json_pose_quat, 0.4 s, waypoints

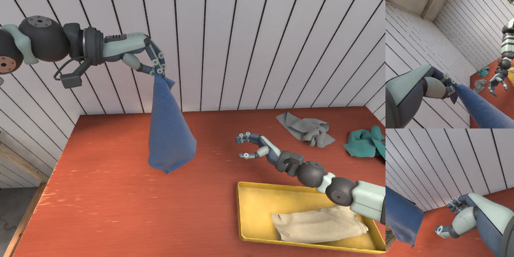R 453 -170 1047, 9 98 -17, 100 -9 0, 50, tips 13 8 104, 17 70 105, 4 71 105, -11 71 102. L 485 48 1300, 4 -59 -81, -28 77 -57, 0, tips 10 -36 104, 18 -39 105, 3 -41 105, -10 -38 102. Base. Head -3 50. Camera 131 -4 1530, 64 -3 -77, -5 -100 0
{"right": {"position": [0.453, -0.170, 1.047], "rotation": [0.435, -0.567, -0.515, -0.474], "gripper": 0.050, "thumb": [0.013, 0.008, 0.104], "index": [0.017, 0.070, 0.105], "middle": [0.004, 0.071, 0.105], "ring": [-0.011, 0.071, 0.102]}, "left": {"position": [0.485, 0.048, 1.300], "rotation": [0.024, 0.142, -0.940, 0.309], "gripper": 0.000, "thumb": [0.010, -0.036, 0.104], "index": [0.018, -0.039, 0.105], "middle": [0.003, -0.041, 0.105], "ring": [-0.010, -0.038, 0.102]}, "base": [0.000, 0.000, 0.000], "head": [-0.051, 0.872]}

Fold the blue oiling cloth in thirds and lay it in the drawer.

{"right": {"position": [0.453, -0.171, 1.047]}, "left": {"position": [0.475, 0.046, 1.299], "rotation": [0.043, 0.061, -0.951, 0.301], "thumb": [0.018, -0.074, 0.079], "index": [0.014, -0.016, 0.090], "middle": [0.005, -0.029, 0.098]}}
